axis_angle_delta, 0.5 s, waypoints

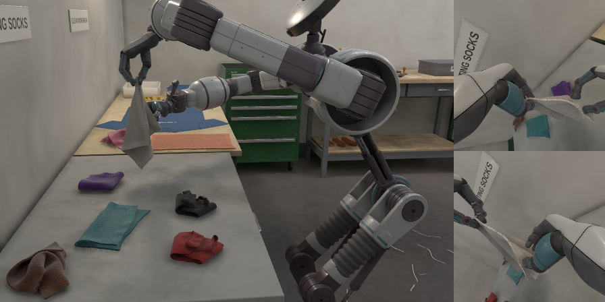R 691 -273 1019, -1 98 -21, 100 1 -1, 27, tips 21 35 153, 30 82 155, 6 82 155. L 715 -197 1177, 0 38 -93, -100 0 0, 0, tips 22 -50 152, 29 -69 154, 6 -68 153. Base. Camera 586 1332 1394, -12 -95 -30, -99 12 1

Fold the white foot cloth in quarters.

right position: 0.0 -0.6 0.3; gripper: 3.7; thumb: 0.1 -0.6 0.0; index: 0.0 0.6 0.0; middle: 0.0 0.6 0.0
left position: 0.0 0.0 0.0; thumb: 0.1 -0.9 -0.3; index: 0.0 0.6 -0.2; middle: 0.0 0.0 0.0
